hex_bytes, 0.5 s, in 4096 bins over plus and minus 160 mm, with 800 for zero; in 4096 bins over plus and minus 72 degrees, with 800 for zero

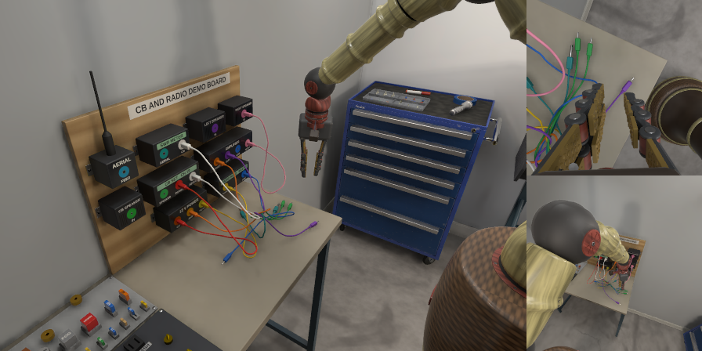R 150 535 926, 0 99 10, 99 1 -13, 23. Camera 743, 0 52 86, 100 -1 0

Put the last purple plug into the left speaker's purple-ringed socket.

6E2A2DD22782832BA5D28
